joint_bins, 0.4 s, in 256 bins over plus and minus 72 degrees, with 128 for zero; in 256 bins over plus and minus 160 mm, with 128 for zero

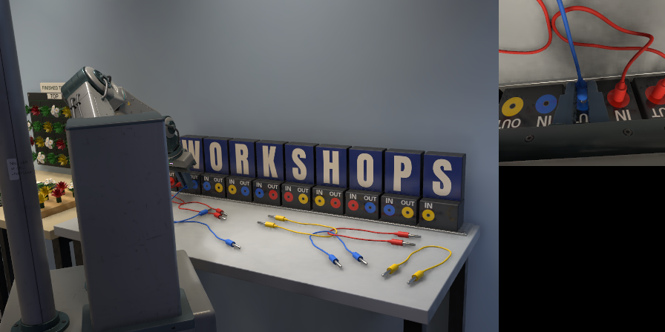R joints -11 59 -46 78 38 35 12, 721 -231 930, 30 -34 -89, 76 65 1, 12. Torso joints 544. Base. Camera -925 27 1371, 94 -27 -23, -28 -96 -5

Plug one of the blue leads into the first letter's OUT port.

131 130 128 122 128 131 128 0 128 128 128 128
